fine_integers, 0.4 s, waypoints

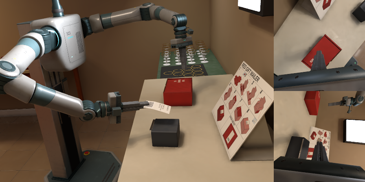R 626 -339 161, 82 56 -12, 14 1 99, 0. L 737 102 198, 8 -11 -99, -57 -82 5, 0. Base. Camera 948 -1344 632, -31 88 -36, 95 29 -11
62642,-33894,16085,9946,17390,15940,36,73711,10247,19783,29158,-9041,1750,0,0,0,0

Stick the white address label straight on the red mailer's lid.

63472,-16979,16257,9890,17457,16040,0,73757,10236,19730,29155,-9041,1741,0,-2,0,0
